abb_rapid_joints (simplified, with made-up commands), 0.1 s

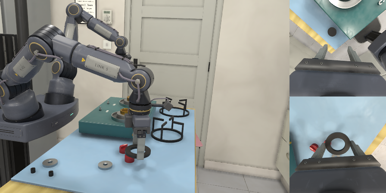R joints 15 53 11 52 -30 74 -22, 625 -336 936, 0 0 -100, 37 -93 0, 82. L joints -21 4 -34 112 -20 62 -52, 356 328 1029, 0 0 -100, -74 -67 0, 67. Torso joints 530. Base. Camera 763 -989 1274, -18 95 -24, 98 20 5
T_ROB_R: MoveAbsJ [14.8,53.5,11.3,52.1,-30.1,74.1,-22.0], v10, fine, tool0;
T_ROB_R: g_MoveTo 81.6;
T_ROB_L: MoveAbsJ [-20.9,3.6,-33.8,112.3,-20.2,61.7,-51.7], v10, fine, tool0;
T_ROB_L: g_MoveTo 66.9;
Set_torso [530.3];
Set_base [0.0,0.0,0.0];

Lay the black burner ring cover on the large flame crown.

T_ROB_R: MoveAbsJ [9.6,49.0,11.1,59.5,-29.7,73.6,-15.3], v400, fine, tool0;
T_ROB_R: g_MoveTo 71.0;
